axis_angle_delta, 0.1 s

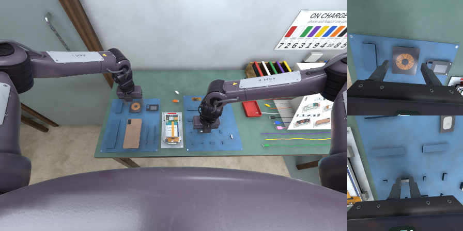R 397 -143 19, 1 -1 -100, 2 -100 1, 18. L 553 214 37, 0 0 -100, 2 -100 0, 78. Base. Head 0 60. Camera 123 0 658, 49 0 -87, 0 -100 0

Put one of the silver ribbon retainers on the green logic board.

right position: 0.0 0.0 0.2; gripper: 1.0
left position: 0.0 0.0 0.0
base: 0.0 0.0 0.0
